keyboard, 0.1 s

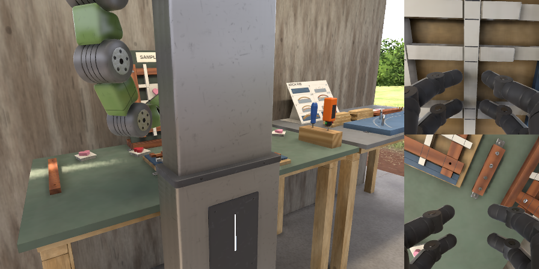R 115 109 1338, 0 100 0, -82 0 57, 35, tips 18 -25 146, 18 25 146, -18 25 146, -18 -26 146. L -87 320 1004, 1 100 0, -87 0 -49, 19, tips 18 18 146, 18 -18 146, -18 -18 146, -18 17 146. Base. Camera 1210, -1 24 97, 100 3 0

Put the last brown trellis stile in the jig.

R> x1 L> a16 r8 w2 z15 thumb 0 3 0 index 0 -3 0 middle 0 -2 0 ring 0 2 0
